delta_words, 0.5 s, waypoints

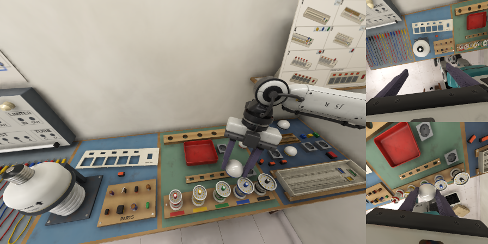R 169 395 197, -12 96 -26, 92 1 -40, 55. L -368 99 79, 0 100 0, 99 0 10, 128. Base. Head -6 43. Camera 548, 0 68 73, 100 0 0

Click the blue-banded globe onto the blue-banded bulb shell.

R right 48 down 21 near 31 tipnear 1 ccw 2 tipright 1 close 9 L right 0 tipaway 0 B500500500
